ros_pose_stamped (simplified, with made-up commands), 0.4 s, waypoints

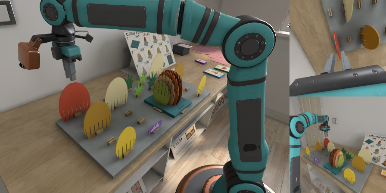R 565 540 208, 0 0 -100, -95 -30 0, 20. Camera -91 628 520, 71 -46 -53, -51 -86 6
pose: {position: {x: 0.5651, y: 0.5399, z: 0.2082}, orientation: {x: -0.807, y: 0.591, z: 0.000, w: 0.002}}
gripper: {position: 0.0204}

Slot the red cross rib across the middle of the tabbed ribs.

pose: {position: {x: 0.5647, y: 0.5407, z: 0.1813}, orientation: {x: -0.811, y: 0.585, z: 0.000, w: 0.000}}
